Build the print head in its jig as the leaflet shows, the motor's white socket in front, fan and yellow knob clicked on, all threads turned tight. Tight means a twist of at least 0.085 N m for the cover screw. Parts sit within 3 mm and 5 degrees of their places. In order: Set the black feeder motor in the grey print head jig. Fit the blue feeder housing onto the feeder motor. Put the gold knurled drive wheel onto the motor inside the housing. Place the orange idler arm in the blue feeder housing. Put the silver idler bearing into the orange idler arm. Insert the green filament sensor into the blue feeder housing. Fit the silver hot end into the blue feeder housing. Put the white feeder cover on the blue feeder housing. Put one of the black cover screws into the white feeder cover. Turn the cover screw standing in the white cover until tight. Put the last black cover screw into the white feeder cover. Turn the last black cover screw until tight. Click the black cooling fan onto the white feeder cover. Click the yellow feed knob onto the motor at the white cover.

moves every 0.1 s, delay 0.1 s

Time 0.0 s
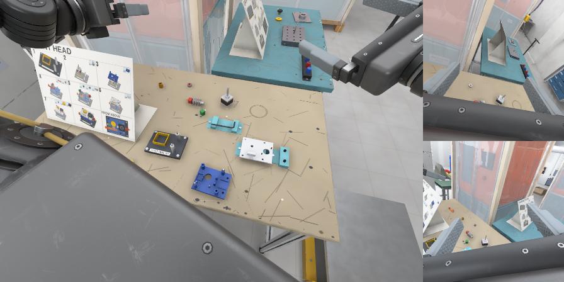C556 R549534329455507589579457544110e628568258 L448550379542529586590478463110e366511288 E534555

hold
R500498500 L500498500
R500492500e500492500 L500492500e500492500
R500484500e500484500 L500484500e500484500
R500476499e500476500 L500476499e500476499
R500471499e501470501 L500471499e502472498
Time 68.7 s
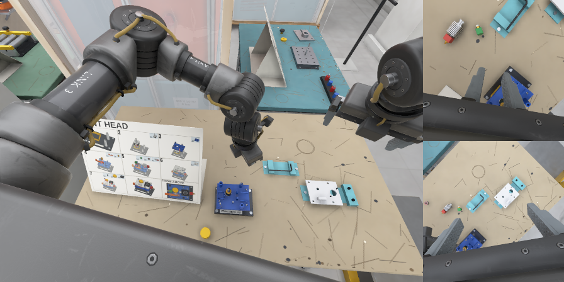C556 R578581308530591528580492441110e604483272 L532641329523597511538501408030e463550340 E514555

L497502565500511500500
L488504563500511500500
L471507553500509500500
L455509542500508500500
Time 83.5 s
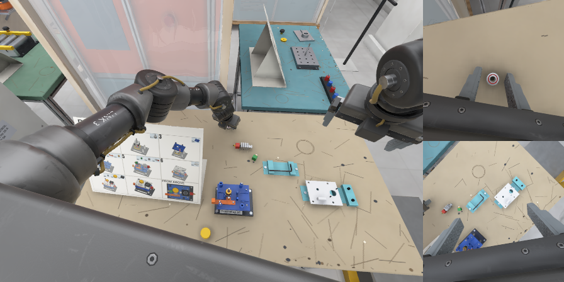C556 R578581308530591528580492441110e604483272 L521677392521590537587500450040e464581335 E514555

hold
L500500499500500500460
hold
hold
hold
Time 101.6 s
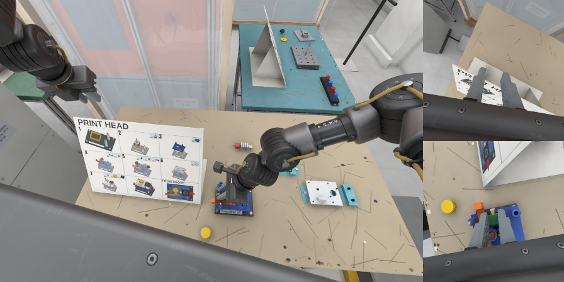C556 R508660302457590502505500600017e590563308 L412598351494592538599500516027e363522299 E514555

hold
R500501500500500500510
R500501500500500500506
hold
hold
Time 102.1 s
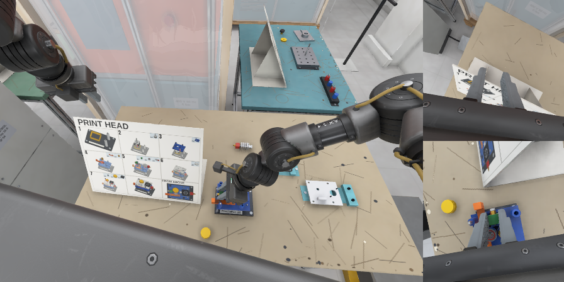C556 R508660302457590502505500600025e590563308 L412598351494592538599500516027e364522299 E514555

hold
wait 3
R501494500
R501487500
R501473501
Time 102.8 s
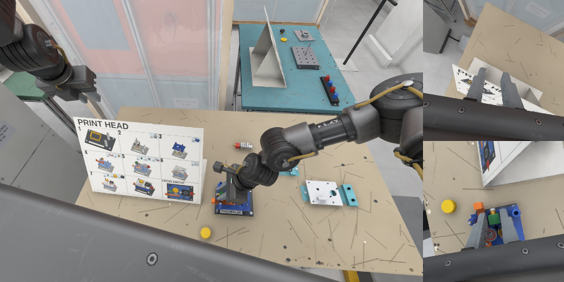C556 R508658302457590502505500600023e590561308 L412598351494592538599500516027e364522299 E514555

R502464505
R509467521500500498500
R517480539499500496519
R523499553499501495500e503482500
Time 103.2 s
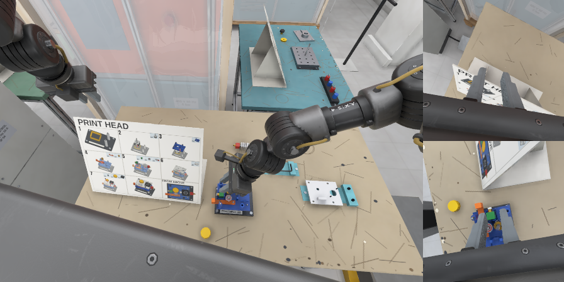C556 R510648307458591502505500600023e592553309 L412598351494592538599500516027e364522299 E514555

R525512557499501495500e497494501
R526520558500501494500e491503503
R526521558500501494500
R525520558500501494500
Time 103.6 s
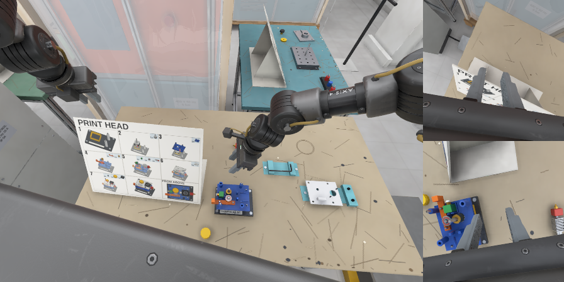C556 R520653331466594501506501600042e590550309 L412598351494592538599500516027e363523299 E514555

R526520558500501494500
R525520557500500494500e476523503
R525519554501501494500
R519516543501501496500
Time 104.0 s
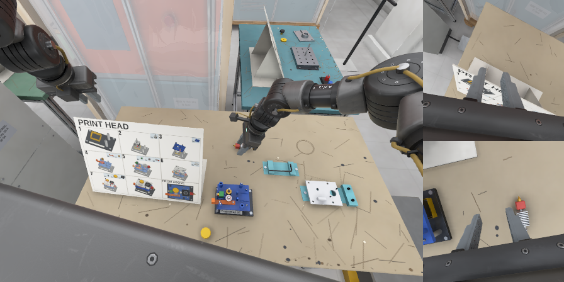C556 R529660351472596501507501600042e583555310 L412598351494592538599500516027e364522299 E514555

R513511531501501497500e477518501
R507506516500500498500e485514500
hold
R501500501
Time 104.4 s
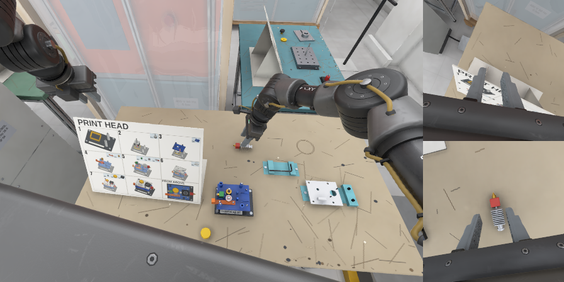C556 R534663361475597501508501600042e574563311 L412598351494592538599500516027e364522299 E514555

hold
hold
R501510501
R501519501501501500500
R501525501
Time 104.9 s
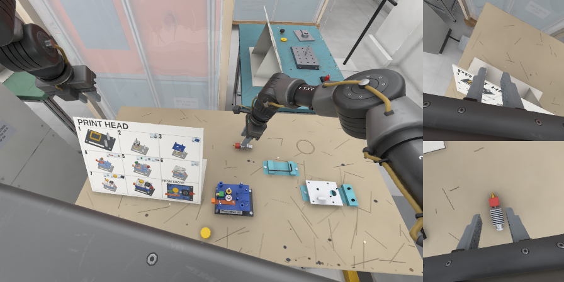C556 R534664362476597501508501600042e573564311 L412598351494592538599500516027e364522299 E514555

R501523502e490524496
R500520501e489523495
R500517499
R500510499
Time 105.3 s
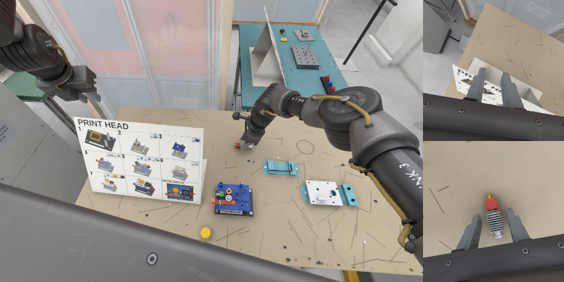C556 R534674362476597502508500600042e569574309 L412598351494592538599500516027e364522299 E514555

R500504500
hold
R500500500
hold
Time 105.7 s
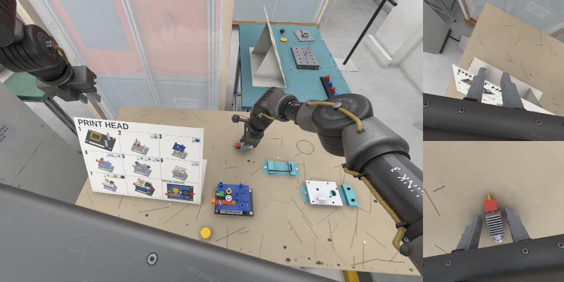C556 R534676362476597502508500600042e568575309 L412598351494592538599500516027e364523299 E514555

R501500500500500500460
R500500500500500500460
R500500500500500500460
R500500499500500500468
hold
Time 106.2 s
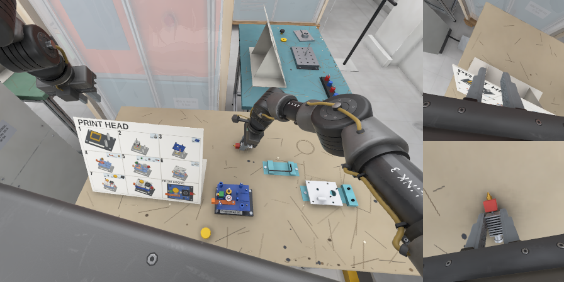C556 R534676362476597502508500600023e568575309 L412598351494592538599500516027e364523299 E514555

hold
hold
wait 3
R500495500
R500490499500501499500
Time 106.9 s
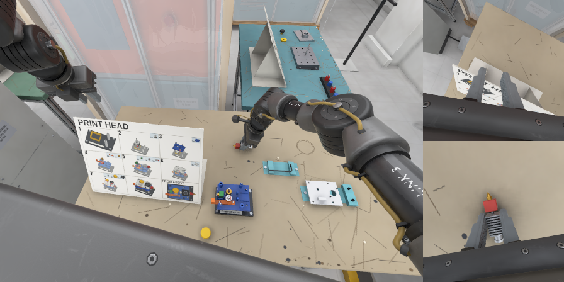C556 R534676362476597502508500600023e569575309 L412598351494592538599500516027e364523299 E514555

R500483495498509498500
R500480487496518498500
R499480481494527497500
R499484476492533496500
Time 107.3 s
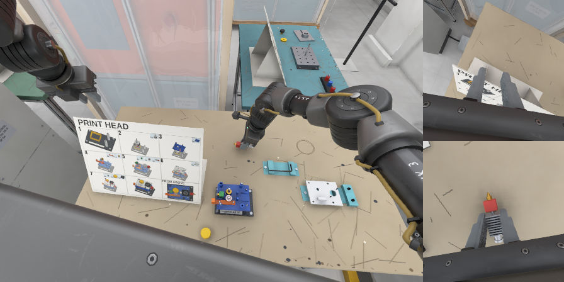C556 R534670359478598503523503597023e573570309 L412598351494592538599500516027e364523299 E514555

R499487474492537495500
R500488473492538494500
R499489473493537494500
R498489473494537495500
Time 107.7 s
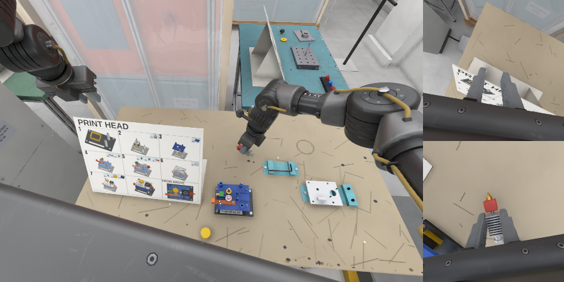C556 R534664348487599501571508570023e582568309 L412598351494592538599500516027e364523299 E514555

R499489473495538495500
R499488473496539494500
R499488473497539494500e503496500
R499488473498539494500e499486503
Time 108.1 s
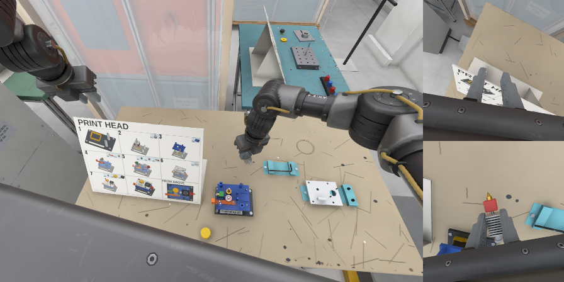C556 R533660338495600501596505527023e585569308 L412598351494592538599500516027e363523299 E514555

R499488474498538494500e496481504
R499488474498538494500e492477505
R499488474499538494500e490474505
R499488473501539494500e488473505
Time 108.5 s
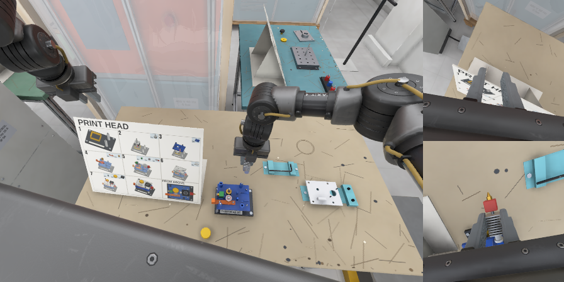C556 R533655328503600500597497477023e583560310 L412598351494592538599500516027e364522299 E514555

R499487473502539494500e484474505
R499488473502539494500e483476504
R499487474502538494500e482476504
R499488473503539494500e483481503
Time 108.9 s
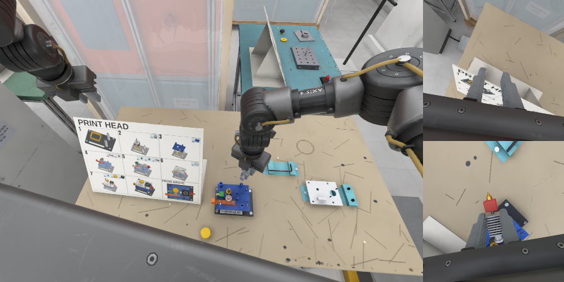C556 R532651318511599500573492432023e577551311 L412598351494592538599500516027e364523299 E514555

R499488473504539494500e480480502 Le500501500
R499488473505538494500e480483501
R500487474506538493500e475481500
R499489474506537493500e477486500
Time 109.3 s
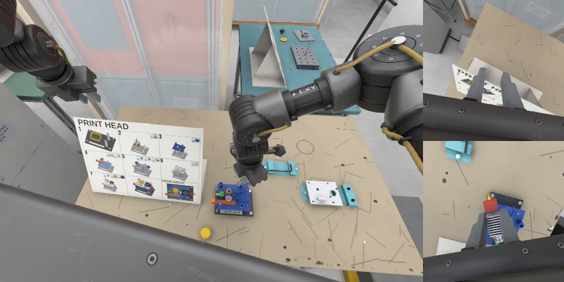C556 R532646307518598500530494405023e569544312 L412598351494592538599500516027e363523299 E514555

R499503478506532494500e481502501
R499518483505525496500e485518501
R500528490503515498500
R501528496
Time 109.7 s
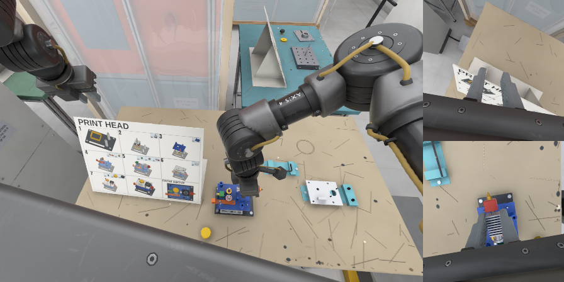C556 R532649301524597499497500400023e564545312 L412598351494592538599500516027e364523299 E514555

R501518499
R500508500
hold
hold
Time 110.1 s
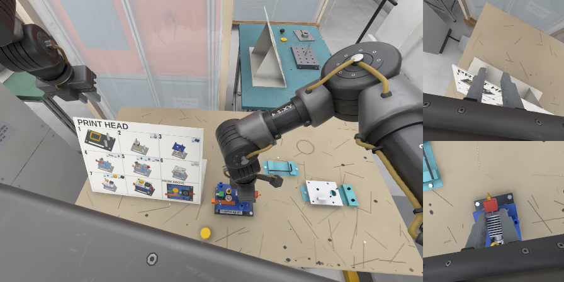C556 R532655301524597499495500400023e562552312 L412598351494592538599500516027e363523299 E514555

hold
R501500500
R501502500
R500504500
R500506500
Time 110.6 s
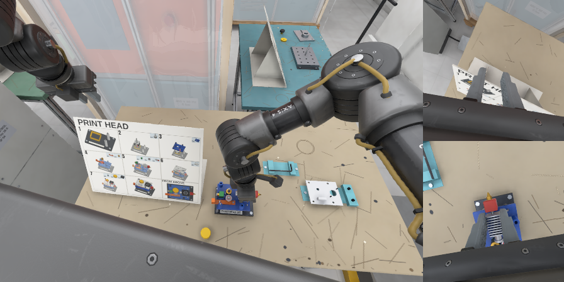C556 R532656300524597499495500400023e562552312 L412598351494592538599500516027e364523299 E514555

R500507500
R500508500
R500509500
R500509500
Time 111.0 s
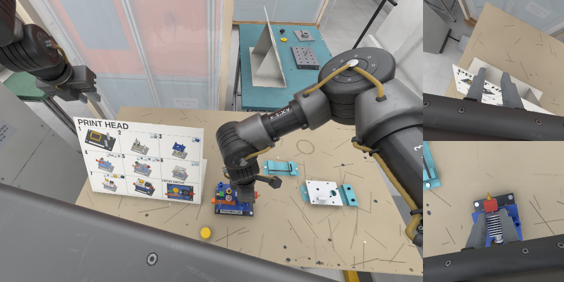C556 R532658301524597499495500400023e562554312 L412598351494592538599500516027e364523299 E514555

R500507499
R500506499
hold
hold
